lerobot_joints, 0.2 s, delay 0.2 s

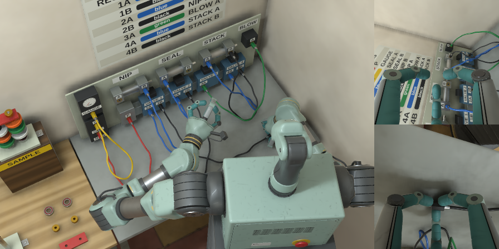R joints 23 9 -28 85 57 -113 -33, 492 -116 5, 13 10 -99, -14 99 8, 15, tips 0 -16 130, 13 5 130, -15 7 131. L joints 10 47 -46 137 132 46 -77, 463 130 315, 90 -43 1, -29 -63 -72, 29, tips 0 22 132, 20 -11 133, -19 -11 132. Torso joints 510. Base. Camera -473 249 1761, 51 -2 -86, -5 -100 -1
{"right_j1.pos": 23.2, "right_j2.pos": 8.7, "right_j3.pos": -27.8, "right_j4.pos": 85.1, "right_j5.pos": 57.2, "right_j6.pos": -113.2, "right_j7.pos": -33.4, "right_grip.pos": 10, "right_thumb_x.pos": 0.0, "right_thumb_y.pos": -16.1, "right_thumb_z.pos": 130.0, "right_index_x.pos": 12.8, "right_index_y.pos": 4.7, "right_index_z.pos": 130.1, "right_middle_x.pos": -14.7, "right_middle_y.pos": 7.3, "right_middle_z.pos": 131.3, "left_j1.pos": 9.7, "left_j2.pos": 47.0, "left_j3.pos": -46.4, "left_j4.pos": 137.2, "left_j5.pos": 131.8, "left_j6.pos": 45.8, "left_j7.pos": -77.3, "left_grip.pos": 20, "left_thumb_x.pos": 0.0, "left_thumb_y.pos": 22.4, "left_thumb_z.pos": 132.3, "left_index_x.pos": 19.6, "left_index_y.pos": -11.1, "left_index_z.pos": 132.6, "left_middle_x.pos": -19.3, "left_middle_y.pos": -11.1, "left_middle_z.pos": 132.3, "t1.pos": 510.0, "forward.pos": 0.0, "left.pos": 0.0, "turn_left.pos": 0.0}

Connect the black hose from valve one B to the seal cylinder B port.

{"right_j1.pos": 25.9, "right_j2.pos": 5.5, "right_j3.pos": -26.0, "right_j4.pos": 95.0, "right_j5.pos": 70.1, "right_j6.pos": -135.4, "right_j7.pos": -21.7, "right_grip.pos": 0, "right_thumb_x.pos": 0.0, "right_thumb_y.pos": -11.8, "right_thumb_z.pos": 127.5, "right_index_x.pos": 3.8, "right_index_y.pos": 4.7, "right_index_z.pos": 126.1, "right_middle_x.pos": -3.8, "right_middle_y.pos": 0.2, "right_middle_z.pos": 123.3, "left_j1.pos": 9.8, "left_j2.pos": 47.0, "left_j3.pos": -46.4, "left_j4.pos": 137.2, "left_j5.pos": 131.9, "left_j6.pos": 45.9, "left_j7.pos": -77.3, "left_grip.pos": 21, "left_thumb_x.pos": 0.0, "left_thumb_y.pos": 22.6, "left_thumb_z.pos": 132.3, "left_index_x.pos": 19.9, "left_index_y.pos": -11.1, "left_index_z.pos": 132.8, "left_middle_x.pos": -19.6, "left_middle_y.pos": -11.3, "left_middle_z.pos": 132.5, "t1.pos": 509.6, "forward.pos": 0.2, "left.pos": 0.0, "turn_left.pos": 0.0}
